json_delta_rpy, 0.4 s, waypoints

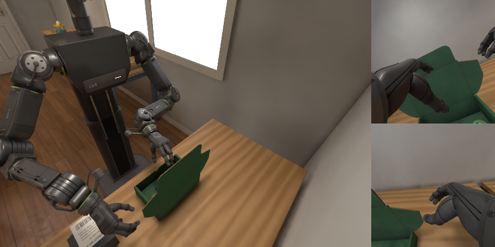R 627 -224 1009, 24 68 -69, 94 -33 0, 34, tips 12 16 105, 20 63 105, 5 62 106, -8 34 56, -18 33 50. L 541 -39 1022, 57 -27 -78, -82 -12 -56, 81, tips 12 11 103, 20 -89 104, 6 -90 105, -9 -34 55, -18 -33 50. Base. Camera 876 -274 1563, -52 55 -65, 72 70 3

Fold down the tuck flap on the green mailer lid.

{"right": {"position": {"x": 0.0, "y": 0.1, "z": 0.3}, "rotation": {"roll": 0.0, "pitch": 0.0, "yaw": -0.1}, "thumb": {"thumb_x": 0.1, "thumb_y": -0.2, "thumb_z": 0.0}, "index": {"index_x": 0.0, "index_y": 0.2, "index_z": 0.0}, "middle": {"middle_x": 0.0, "middle_y": 0.2, "middle_z": 0.1}, "ring": {"ring_x": -0.1, "ring_y": 0.0, "ring_z": 0.0}, "little": {"little_x": 0.2, "little_y": 0.1, "little_z": 0.1}}, "left": {"position": {"x": 29.2, "y": 38.5, "z": 47.0}, "rotation": {"roll": 9.6, "pitch": -18.6, "yaw": 1.2}, "thumb": {"thumb_x": 0.0, "thumb_y": 0.2, "thumb_z": -0.1}, "index": {"index_x": -0.1, "index_y": 0.0, "index_z": -0.4}, "middle": {"middle_x": -0.1, "middle_y": 0.3, "middle_z": -0.4}, "ring": {"ring_x": 0.0, "ring_y": -0.1, "ring_z": -0.2}, "little": {"little_x": 0.1, "little_y": -0.1, "little_z": -0.4}}}
